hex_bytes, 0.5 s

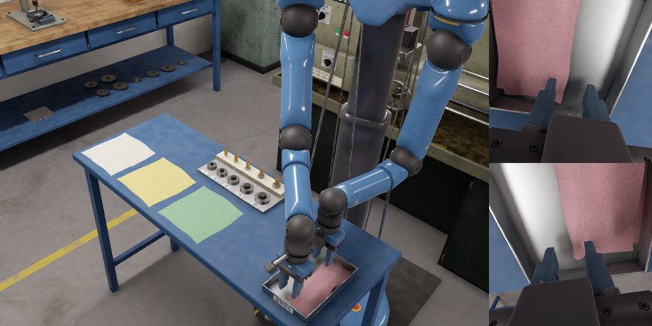R 158 1108 905, -5 100 -4, 72 0 -70, 36. L 269 1110 1028, 1 100 0, -71 1 70, 36. Base. Camera 1141, 2 59 80, 100 -3 0

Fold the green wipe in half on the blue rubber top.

7E579964E7F57F38028807FE85B653800800800882800800800
